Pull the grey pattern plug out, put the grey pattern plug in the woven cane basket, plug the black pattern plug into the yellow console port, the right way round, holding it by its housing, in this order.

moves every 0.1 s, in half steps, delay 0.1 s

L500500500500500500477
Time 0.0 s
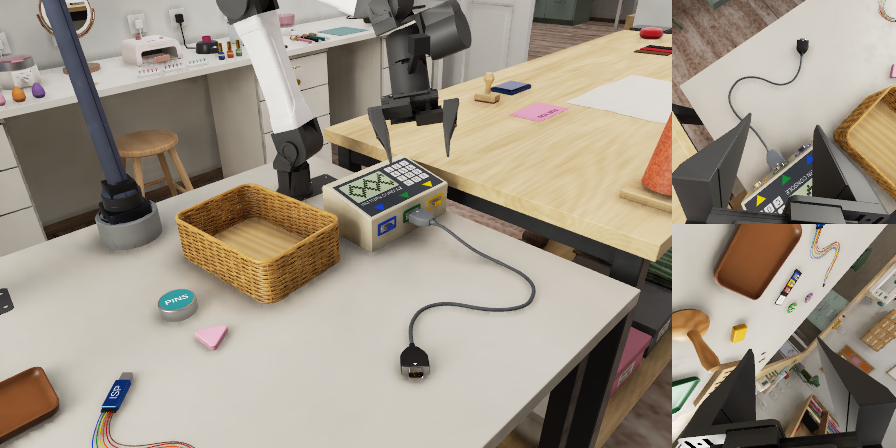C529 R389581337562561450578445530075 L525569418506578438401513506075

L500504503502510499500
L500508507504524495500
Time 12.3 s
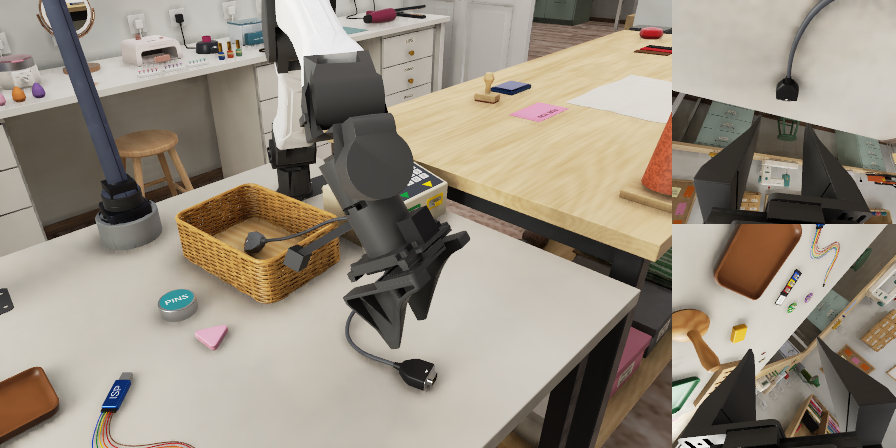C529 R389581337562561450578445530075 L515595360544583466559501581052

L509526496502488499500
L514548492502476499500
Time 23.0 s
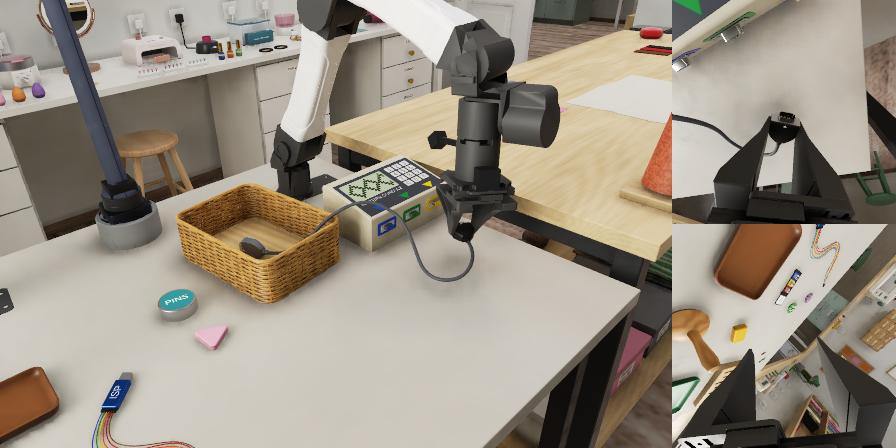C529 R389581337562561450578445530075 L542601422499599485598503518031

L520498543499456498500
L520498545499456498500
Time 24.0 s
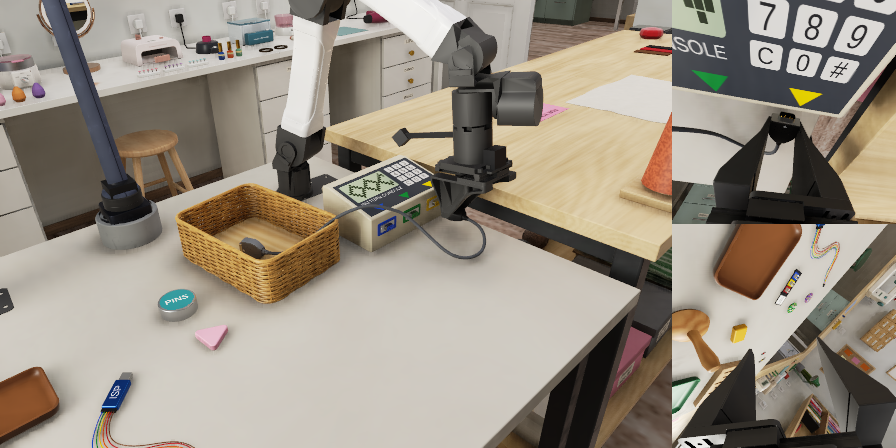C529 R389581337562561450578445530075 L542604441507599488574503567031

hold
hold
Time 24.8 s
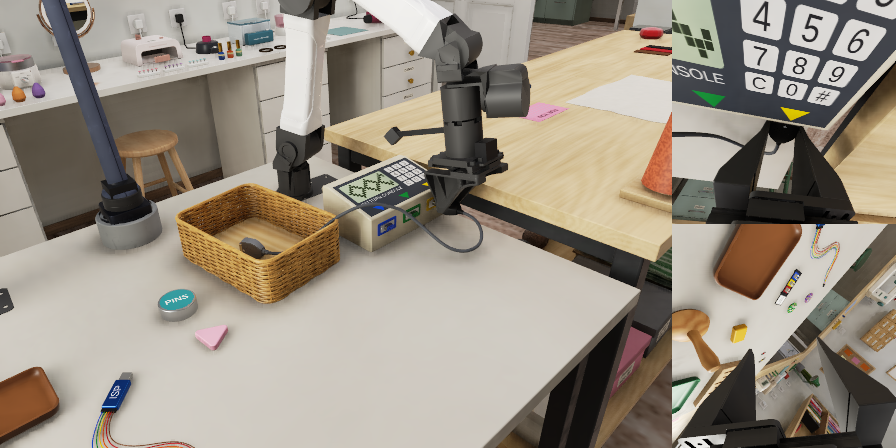C529 R389581337562561450578445530075 L541603444512598487572501570031

L489500509501500502500
L482502519505500506500
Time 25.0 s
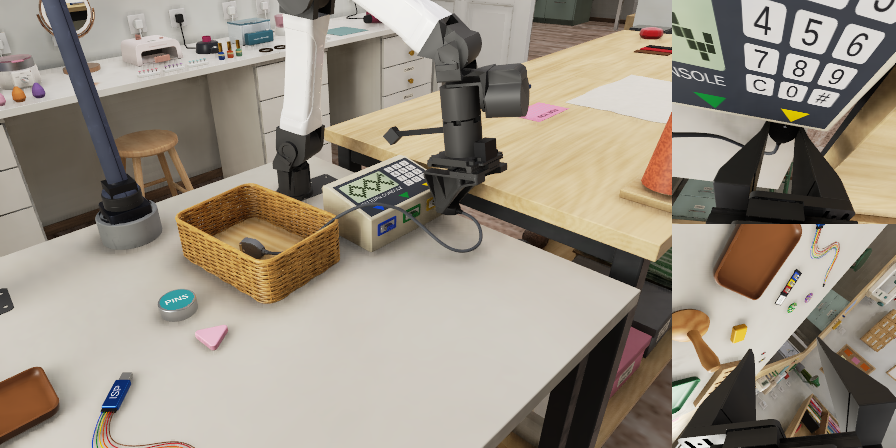C529 R389581337562561450578445530075 L540603444512598486572501569031

L466504528511500514500
L449504542519498521500
L434506555523498527500
L421506568528498534500
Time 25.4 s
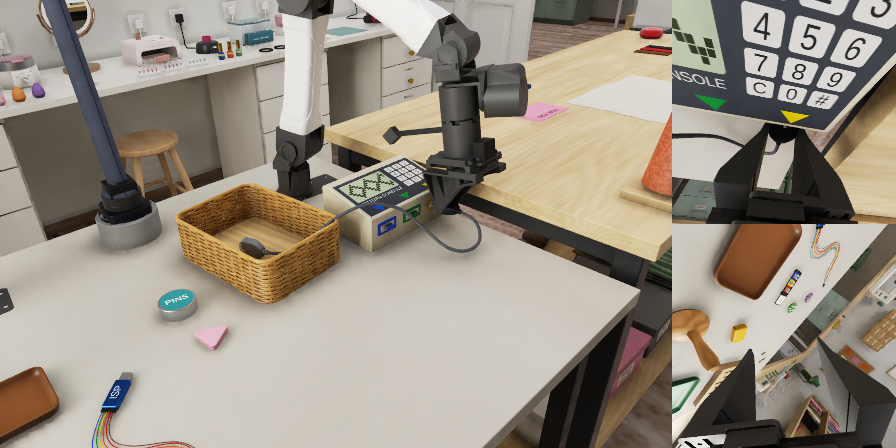C529 R389581337562561450578445530075 L540603445511599488572501570031

L418506568530498535500
L418506568
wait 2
L388502591539498548500
L360496613549498561500
L333488631560498572500
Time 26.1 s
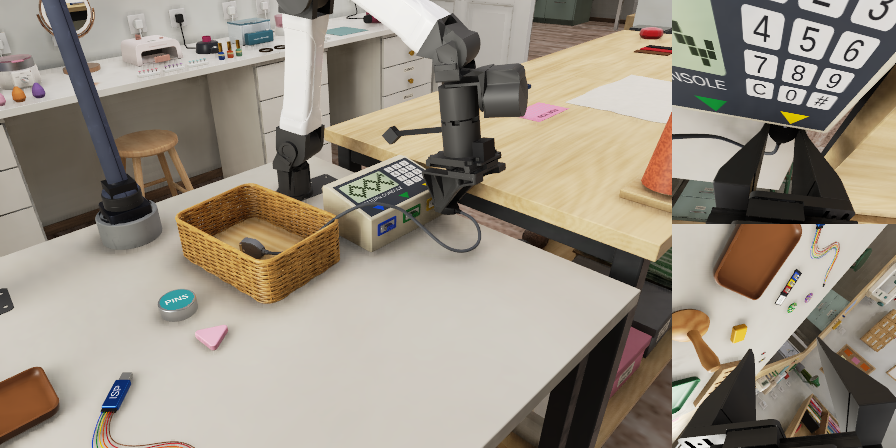C529 R389581337562561450578445530075 L539603446511599488572501569031

L306476648570496585500
L282460667580498598500
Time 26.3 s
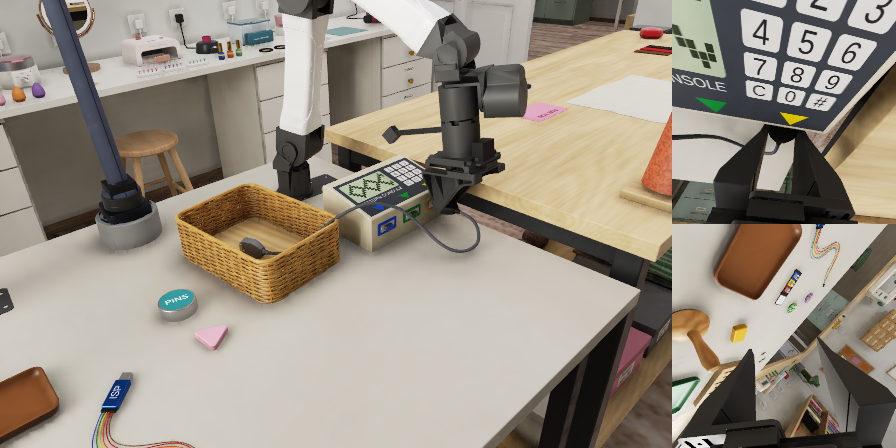C529 R389581337562561450578445530075 L539603446510599489572501569031

L263446684586498608500
L260442684587500610500
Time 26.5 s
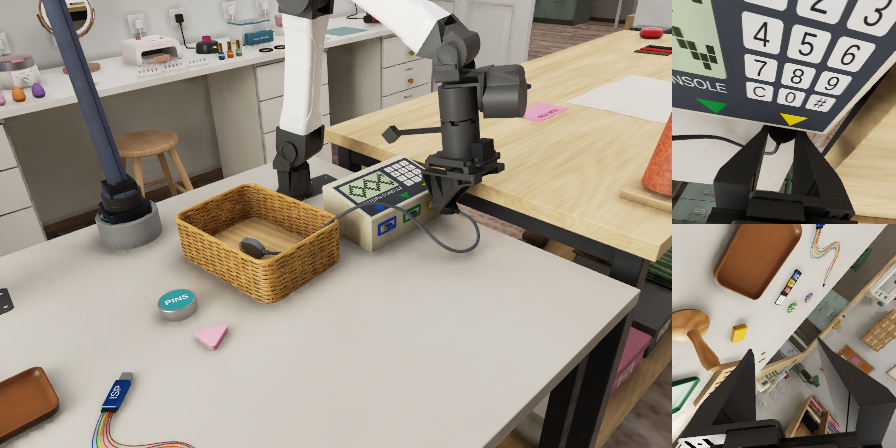C529 R389581337562561450578445530075 L538603447509599490572500570031

L270442676584500607500
L291454658575498594500
L313472638564498584500
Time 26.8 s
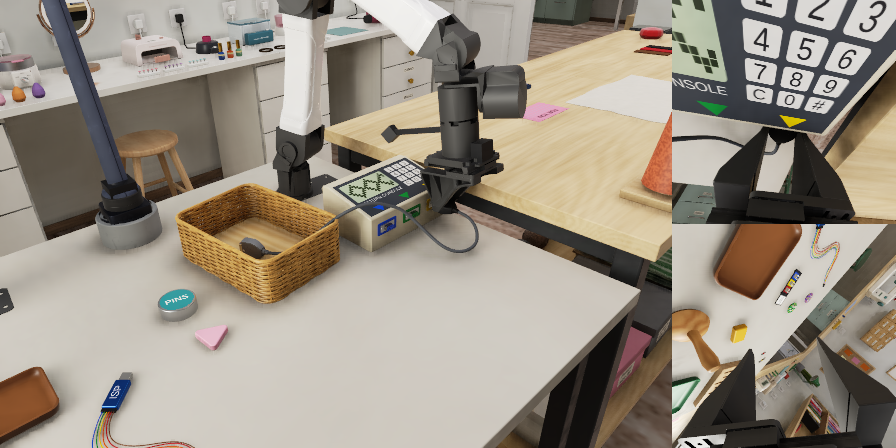C529 R389581337562561450578445530075 L539603445510599488573501569031

L340484617555498571500
L370492597545498559500
L399498575534498544500
L426502552523498533500
L455504530513498520500
L484502505503498508500
L514496482492500496500
L536490465483500485500
L541488461482500483500
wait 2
L521492479491500492500
L504498492496500498517
L500498493499500498500
hold
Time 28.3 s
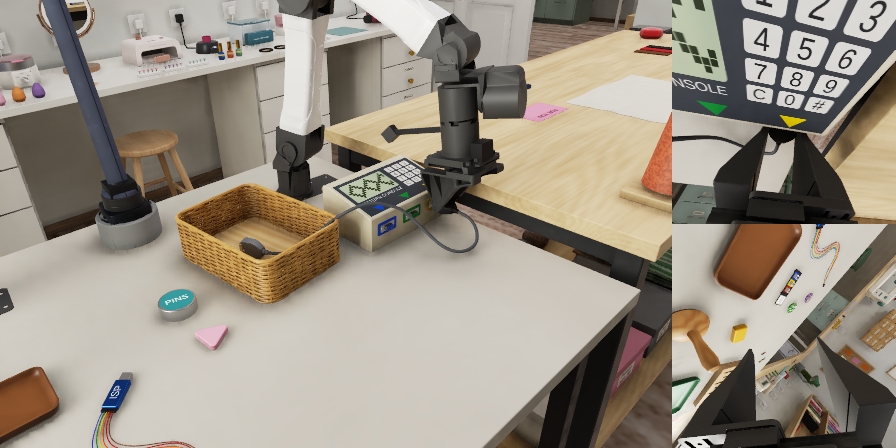C529 R389581337562561450578445530075 L539603445510599489573500569033

L501498494497500500500
L502496496
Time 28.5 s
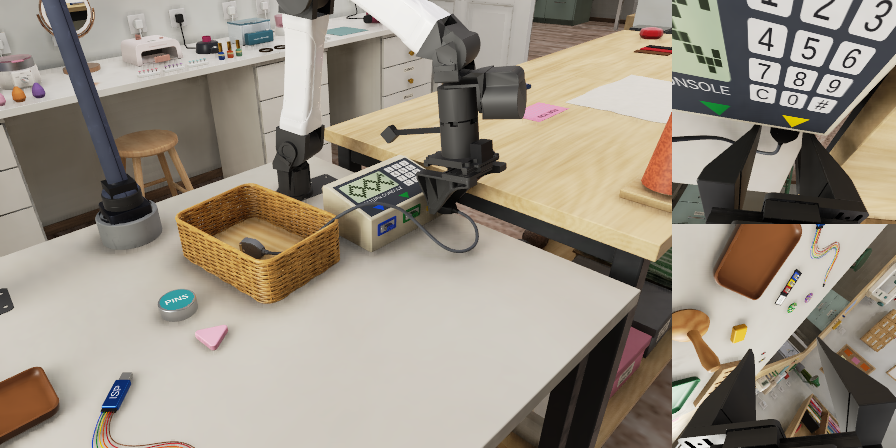C529 R389581337562561450578445530075 L539603445510599489573500569048

L502478493
L505456494
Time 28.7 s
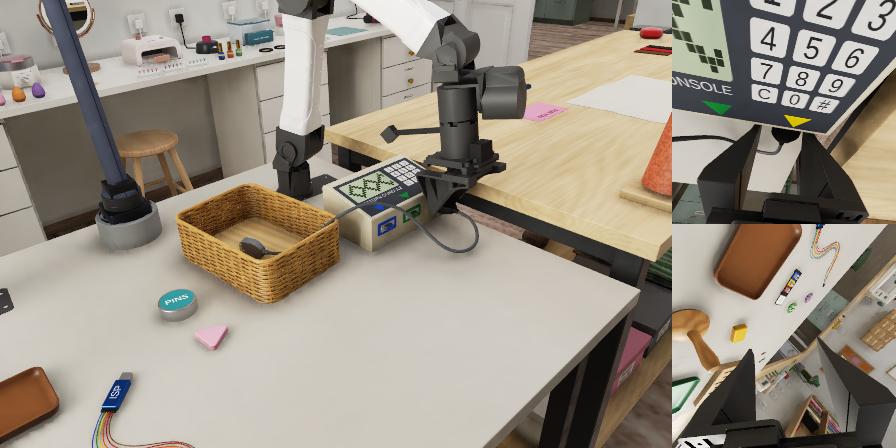C529 R389581337562561450578445530075 L539603445510599488573501569048

L510434493
L510424493
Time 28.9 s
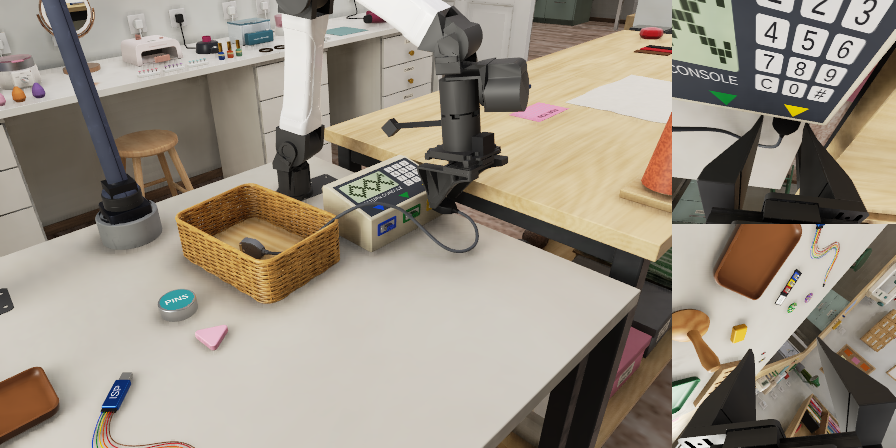C529 R389581337562561451578445530075 L539600444510599488573501569048

L508430494
L506444495
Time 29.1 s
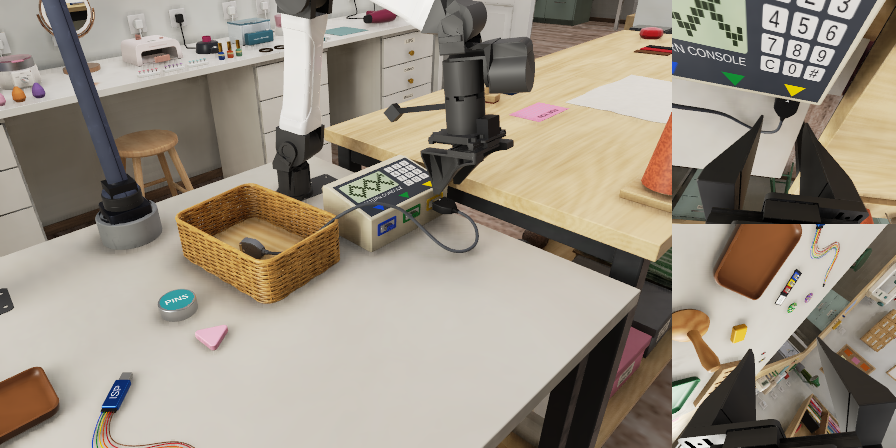C529 R389581337562561450578445530075 L540592444510599488573501569048

L502464496
hold
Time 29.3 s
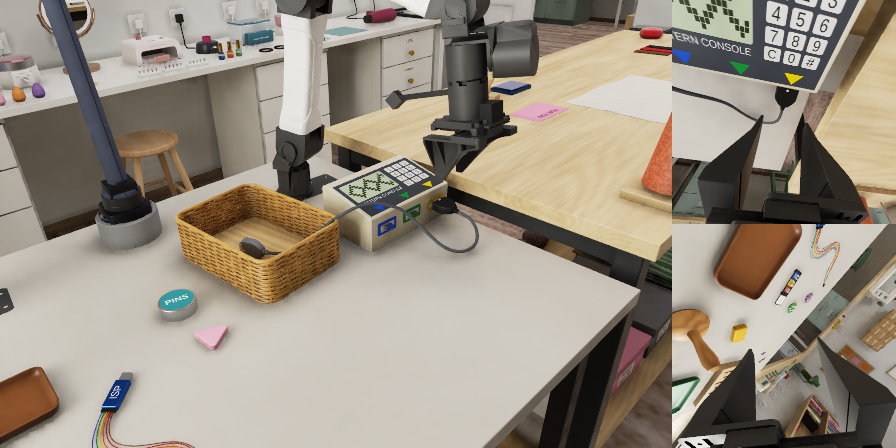C529 R389581337562561450578445530075 L541587443510599488573501569048

hold
hold
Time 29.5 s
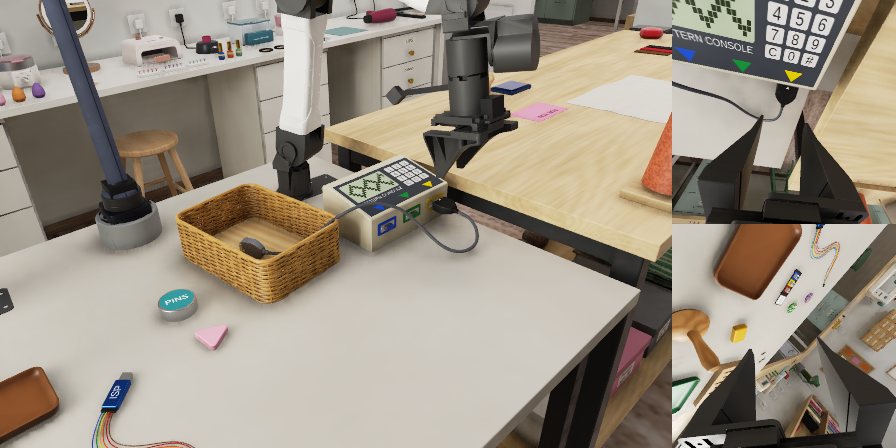C529 R389581337562561450578445530075 L541586443510599488573501569048

hold
hold
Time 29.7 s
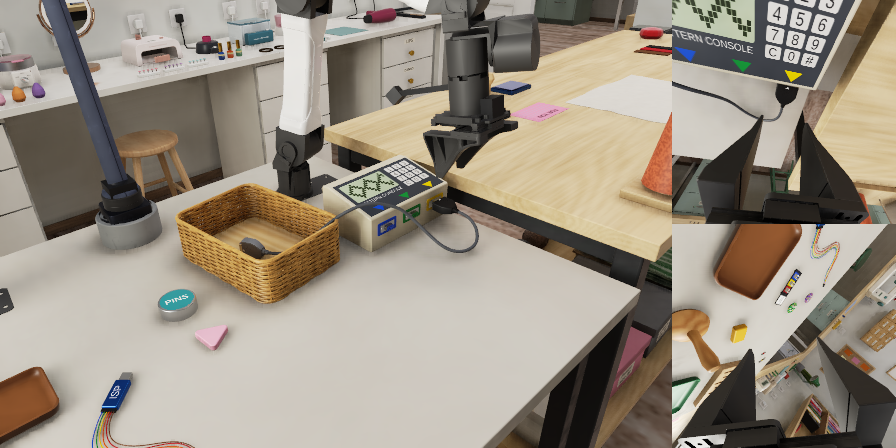C529 R389581337562561450578445530075 L541586443510599488573501569048

hold
hold
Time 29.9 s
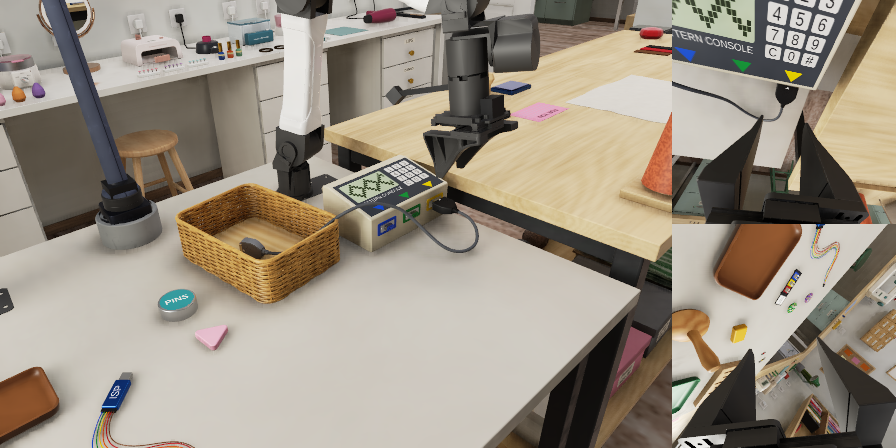C529 R389581337562561450578445530075 L541586443510599488573501569048

hold
hold
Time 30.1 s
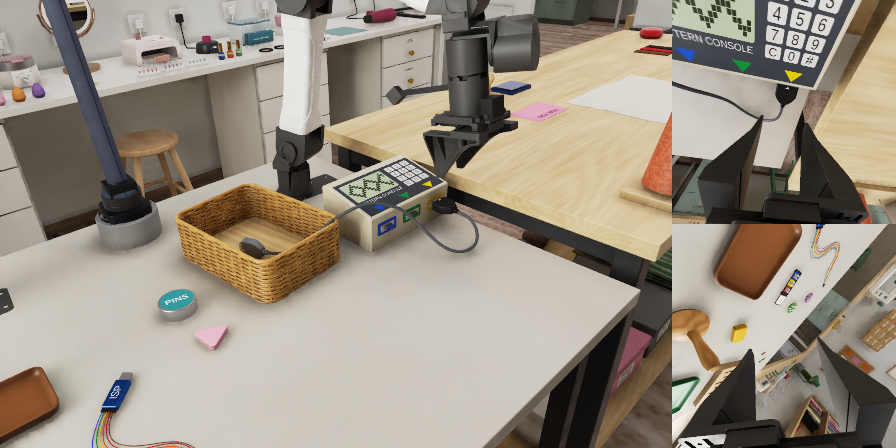C529 R389581337562561450578445530075 L541586443510599488573501569048

done
